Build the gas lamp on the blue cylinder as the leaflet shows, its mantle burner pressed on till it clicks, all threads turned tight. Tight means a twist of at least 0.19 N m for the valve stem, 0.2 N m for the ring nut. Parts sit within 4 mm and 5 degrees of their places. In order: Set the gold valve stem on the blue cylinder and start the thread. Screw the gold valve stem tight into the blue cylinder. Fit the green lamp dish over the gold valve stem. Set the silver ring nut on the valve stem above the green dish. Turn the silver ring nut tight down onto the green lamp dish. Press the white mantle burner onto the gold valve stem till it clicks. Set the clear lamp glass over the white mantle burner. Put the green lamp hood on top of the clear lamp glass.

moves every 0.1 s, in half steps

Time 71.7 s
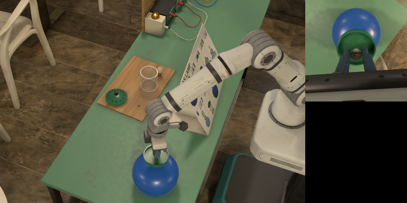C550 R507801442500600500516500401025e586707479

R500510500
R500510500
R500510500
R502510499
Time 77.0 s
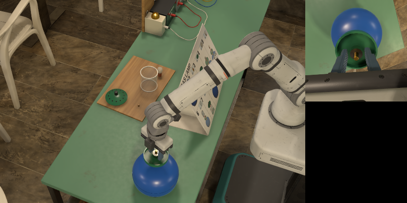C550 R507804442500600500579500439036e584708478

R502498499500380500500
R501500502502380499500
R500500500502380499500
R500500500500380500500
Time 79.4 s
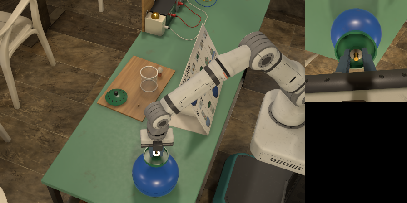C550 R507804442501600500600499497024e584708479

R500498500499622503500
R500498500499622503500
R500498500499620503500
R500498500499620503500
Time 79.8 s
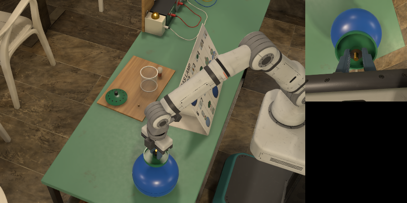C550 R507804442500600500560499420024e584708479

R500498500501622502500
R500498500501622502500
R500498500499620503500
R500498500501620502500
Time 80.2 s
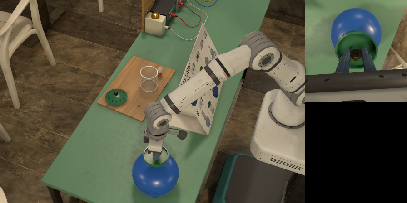C550 R507804442500600500475500403024e584708479

R500498500501620502500
R500498500499620503500
R500498500500622500500
R500498500500622500500
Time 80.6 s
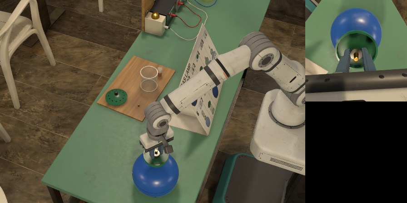C550 R507804442501600500408500460024e584708479

R500498500499620503500
R500498500501620502500
R500498500500622500500
R500498500499612503500
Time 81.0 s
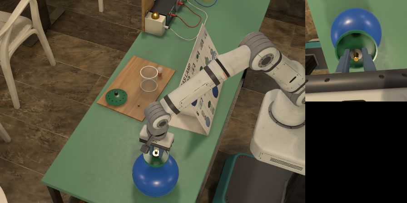C550 R507804442501600500411501546024e584708479

R500498500501592502500
R500498500501562502500
R500498500501530502500
hold
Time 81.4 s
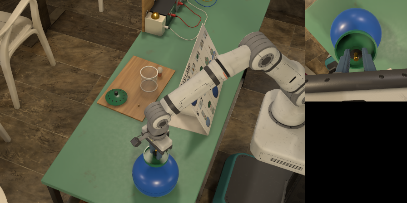C550 R507804442501600500435500576024e584708479

hold
R500498500501498502512
hold
hold
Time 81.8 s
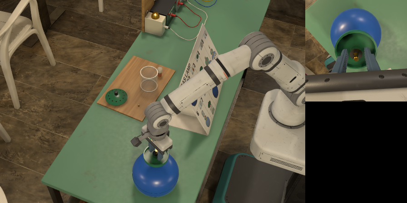C550 R507804442500600500434500575036e584708479

R500500500500500500500
R500500500500496500500
R501500502500470500500
R501500502500438500500
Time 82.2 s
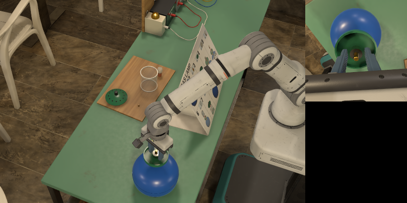C550 R507804442500600500423500564036e584708479

R500500500500408500500
R500500500502390499500
R502500499502382499500
R500500500500380500500
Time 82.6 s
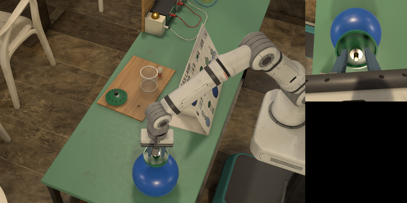C550 R507804442500600500401500488036e584708478

R500500500500378500500
R500500500502378499500
R500500500502380499500
R500500500499380498500
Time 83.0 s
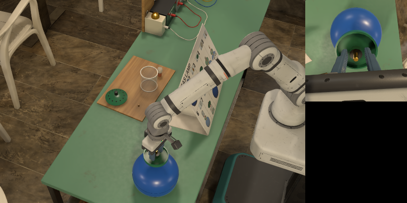C550 R507804442500600500447500415036e584708478

R500498500499380498500
R500498500502380499500
R502500499502378499500
R502500499500378500500
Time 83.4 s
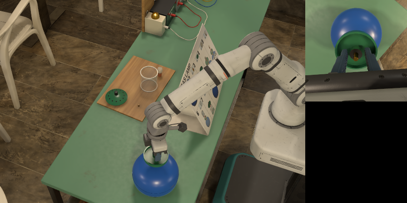C550 R507804442500600500534500406036e584708478

R500500500500380500500
R500498500500380500500
R500500500500380500500
R501500502500380500500
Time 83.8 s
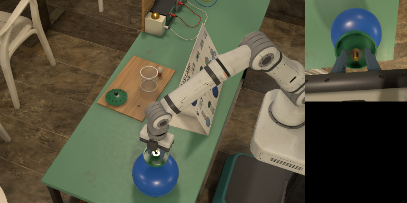C550 R507804442500600499595500468036e584708479

R501500502502380499500
R500500500502378499500
R499500498500378500500
R500498500500380500500
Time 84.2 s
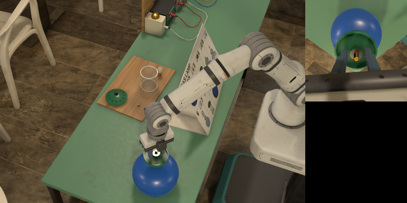C550 R507804442500600500584500554036e584708479

R501498502500380500500
R500500500500382500500
R500500500500398500500
R500500500500420500481
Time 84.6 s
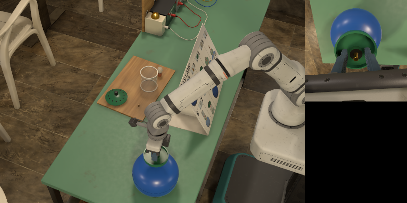C550 R507804442500600500520500598036e584708479

R500500500500454500500
hold
hold
R500498500
hold
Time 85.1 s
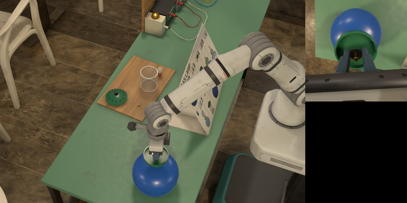C550 R507804442500600500507500600024e584708479

R500498500500506500500
R500498500500530500490
R500498500500562500500
R500498500500592500500
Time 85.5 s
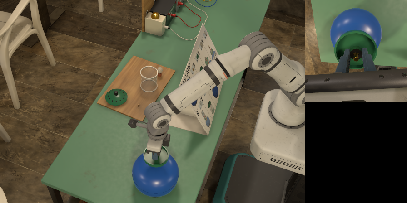C550 R507804442500600500530500596024e584708479

R500498500501610502500
R500498500501618502500
R500498500498620501500
R500498500498622501500
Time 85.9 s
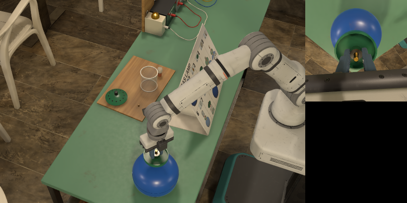C550 R507804442500600500591500541024e584708479

R500498500501622502500
R500498500501620502500
R500498500499620503500
R500498500499620503500
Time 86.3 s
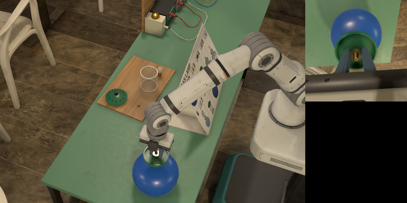C550 R507804442501600500589499454024e584708479

R500498500499622503500
R500498500499622503500
R500498500501620502500
R500498500501620502500
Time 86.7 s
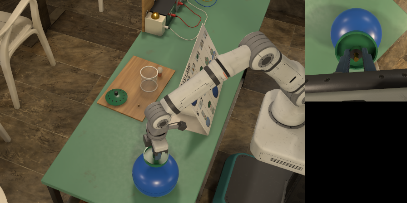C550 R507804442501600500519500402024e584708479

R500498500499620503500
R500498500501622502500
R500498500501622502500
R500498500499620503500
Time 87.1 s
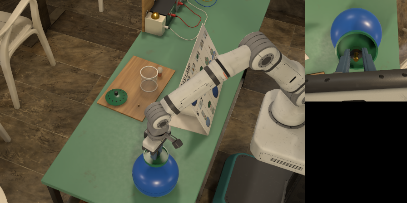C550 R507804442500600500435500424024e584708478

R500498500501620502500
R500498500500620500500
R500498500499622503500
R500498500499622503500
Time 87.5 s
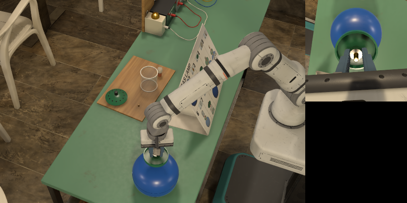C550 R507805442500600500400500503024e584708478

R500498500499618503500
R500498500501602502500
R500498500501580502500
R500498500499546503500
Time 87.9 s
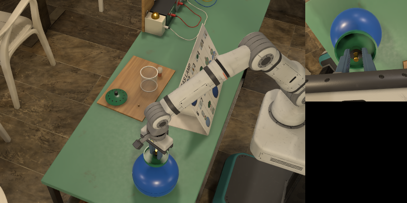C550 R507805442501600500429501571024e584708478

hold
hold
hold
R500498500501500502512
hold
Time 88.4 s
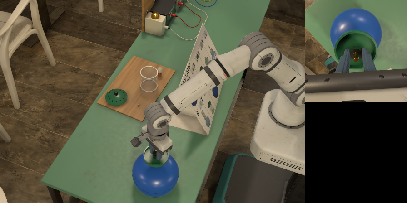C550 R507805442500600500435500576024e584708478

hold
hold
hold
hold
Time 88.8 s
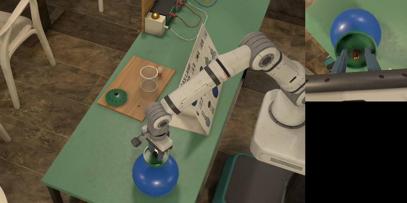C550 R507804442500600500435500576036e584708478

R500500500500482500500
R500500500500454500500
R500500500500424500500
R501500502502398499500
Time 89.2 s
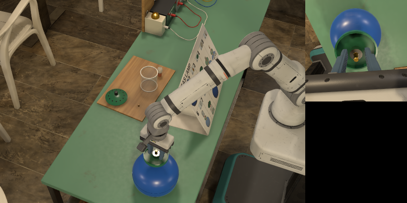C550 R507804442500600500409500542036e584708478

R501500502502384499500
R500500500501380497500
R500500500499378498500
R500500500500378500500
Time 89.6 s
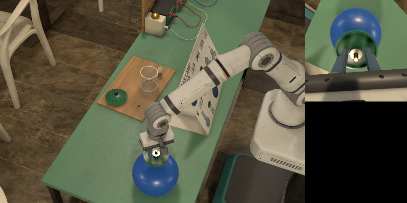C550 R507805442500600500410500456036e584708479

R502498499500380500500
R502498499502380499500
R500500500502380499500
R500500500500380500500
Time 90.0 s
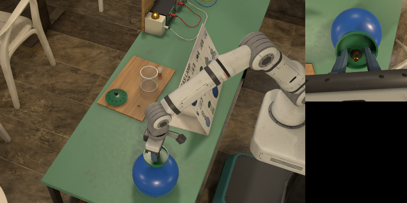C550 R507805442500600500478500402036e584708478

R500500500500380500500
R500500500502378499500
R500500500502378499500
R500500500500380500500
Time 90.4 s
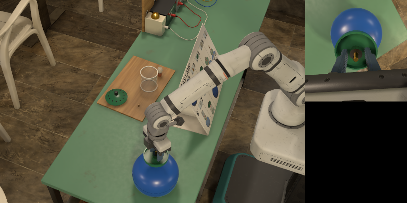C550 R507805442500600500563500422036e584708478

R500498500500380500500
R500498500502380499500
R500500500502380499500
R500500500500378500500
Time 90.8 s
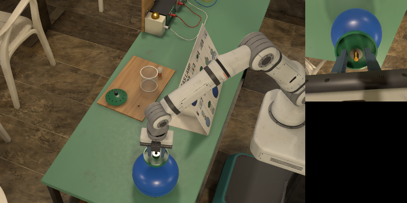C550 R507805442500600500600500501036e584708478

R501500502500378500500
R500500500502380499500
R500500500502380499500
R500498500500380500500
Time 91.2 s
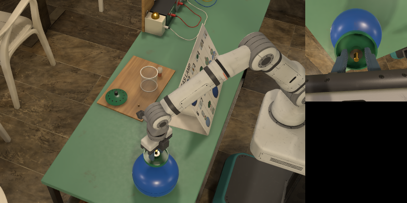C550 R507805442500600500562500579036e584708478

R500498500500390500500
R500500500500408500500
R502500499500436500481
R500498500500470500500
